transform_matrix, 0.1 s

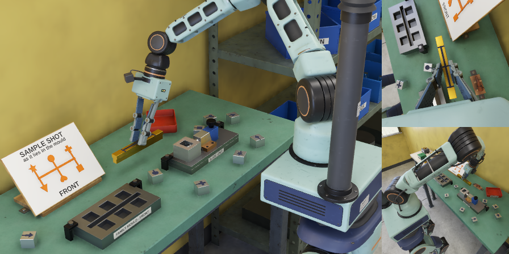R 569 63 111, 3 41 -91, 100 -9 0, 21. Base. Camera -508 1223 987, 53 -70 -47, -80 -60 -3
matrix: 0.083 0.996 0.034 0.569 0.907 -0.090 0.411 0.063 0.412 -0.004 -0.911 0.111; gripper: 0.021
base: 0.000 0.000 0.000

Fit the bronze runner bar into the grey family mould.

matrix: 0.067 0.997 0.027 0.555 0.905 -0.072 0.420 0.125 0.421 -0.004 -0.907 0.115; gripper: 0.010
